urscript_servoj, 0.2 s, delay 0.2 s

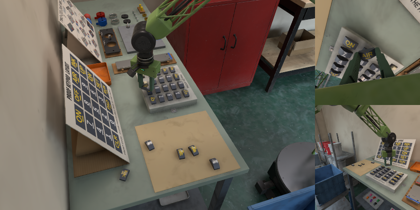R joints 8 56 77 0 47 -68, 1015 -131 917, 0 0 -100, 86 -51 0, 40. Torso joints 708. Base. Camera 1039 675 1613, -6 -71 -70, -100 9 0
servoj([0.1368, 0.9717, 1.3512, 0.0031, 0.8160, -1.1794])
rq_move(158)
set_torso([0.708])
set_base([0.000, 0.000, 0.0000])

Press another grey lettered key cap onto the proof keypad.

servoj([0.1951, 0.9915, 1.3143, 0.0006, 0.8336, -0.5568])
rq_move(182)
